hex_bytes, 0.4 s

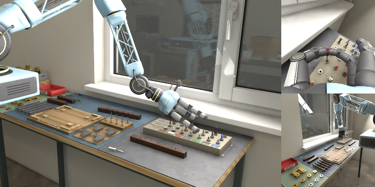R 245 433 1160, 87 46 -15, -8 -16 -98, 0, tips 0 -13 158, 30 95 176, 0 8 160, -30 95 176. Camera 509, 1 27 96, 100 -2 0

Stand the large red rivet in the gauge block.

7C38147B3800800800FFF800800800800800800800800800800800800
